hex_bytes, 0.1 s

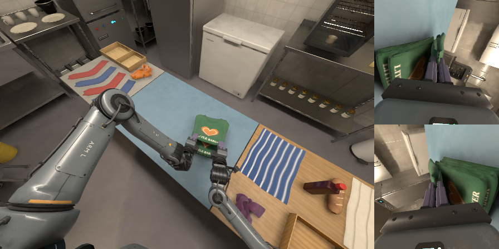R 190 675 259, 24 42 87, -14 91 -40, 7. L 50 675 308, 35 42 84, 14 -91 40, 8. Base. Head 17 60. Camera 797, 0 87 50, 100 0 0

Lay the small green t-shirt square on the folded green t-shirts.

8008497E38137FE7FFF4D8017B87E17E6802809F2B800800800800800
